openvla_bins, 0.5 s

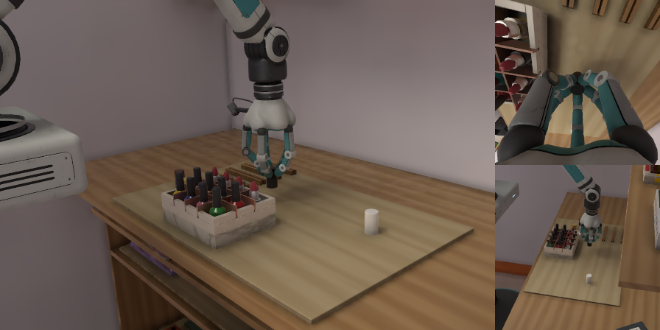R 50 7 1049, 5 95 30, 100 -3 -8, 17, tips 0 -16 146, 15 -5 146, 9 14 146, -10 14 146, -16 -6 146. Base. Camera 1270, -5 -95 -30

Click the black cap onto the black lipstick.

67 96 88 128 116 124 25 128 134 122 121 131 119 124 122 119 132 121 119 135 130 119 128 128 128
